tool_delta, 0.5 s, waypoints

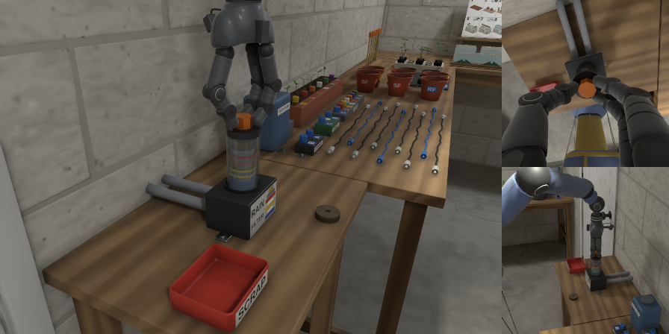R -12 189 610, -1 100 0, 73 0 69, 22, tips 0 -22 176, 15 22 178, -15 22 178. Camera 398, 1 42 91, 100 -2 0

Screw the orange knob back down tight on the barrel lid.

R502501500499500615485t500507497i500494498m500494498
